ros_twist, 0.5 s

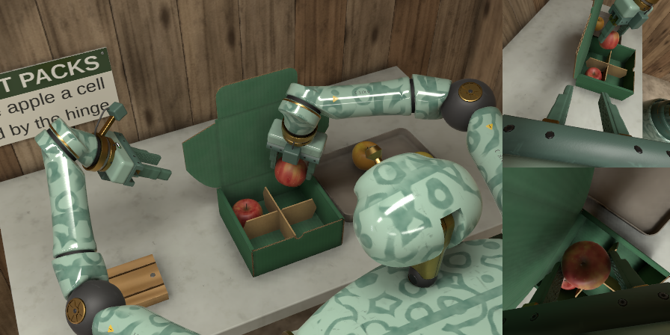R 616 -42 142, 24 -1 -97, -65 -74 -16, 68. L 643 232 232, 9 -77 -64, -99 -12 0, 40. Base. Camera -267 382 1070, 68 -26 -69, -39 -92 -4

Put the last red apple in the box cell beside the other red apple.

right_twist: {linear: {x: 0.031, y: -0.003, z: -0.142}, angular: {x: 0.00, y: 0.00, z: 0.00}}
right_gripper: {position: 0.062}
left_twist: {linear: {x: 0.000, y: 0.000, z: 0.000}, angular: {x: 0.00, y: 0.00, z: 0.00}}
left_gripper: {position: 0.040}
cmd_vel: {linear: {x: 0.000, y: 0.000}, angular: {z: 0.000}}
